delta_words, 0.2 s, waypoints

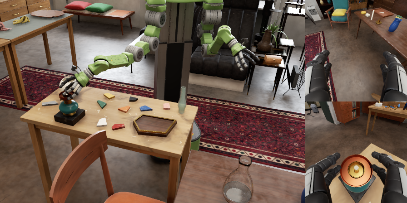R -462 756 1358, -77 53 -36, -42 0 91, 76, tips 19 -46 146, 18 46 147, -18 48 146, -18 -48 146. L 600 662 1571, 58 58 -57, -70 1 -71, 126, tips 18 74 147, 18 -74 147, -18 -74 147, -18 74 147. Base. Camera 1713, 1 51 86, 100 -2 0

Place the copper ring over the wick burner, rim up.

R left 1 down 7 open 1t500500500i500500500m500478499r500522499 L right 0 tipaway 0 B500500500
